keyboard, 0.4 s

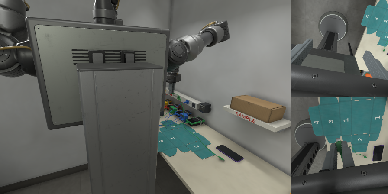R 182 283 952, 0 100 0, 84 0 55, 11. L -158 13 709, 0 100 0, 91 0 41, 110. Base. Camera 653, 1 32 95, 100 -3 0

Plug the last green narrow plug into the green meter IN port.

R> x11
